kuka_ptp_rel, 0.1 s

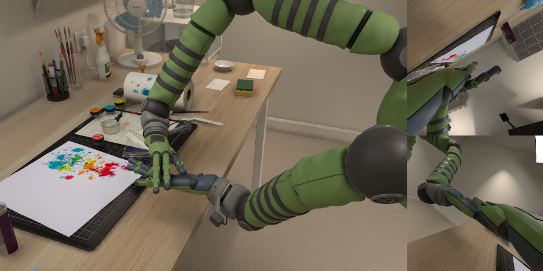R joints 46 55 4 84 -131 -72 35, 573 -406 37, 17 55 -82, 31 76 57, 30, tips 62 122 84, 27 161 114, 5 173 119. L joints -28 100 20 72 -30 -77 159, 579 -391 193, 37 -40 84, -49 68 54, 30, tips 63 -122 85, 27 -163 112, 4 -172 120. Torso joints 475. Camera 821 330 646, -37 -78 -50, -90 43 1

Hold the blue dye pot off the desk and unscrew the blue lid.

R: GRIP(30.3)
R: SET_middle({middle_x 0.0, middle_y 1.3, middle_z -1.5})
L: GRIP(30.0)
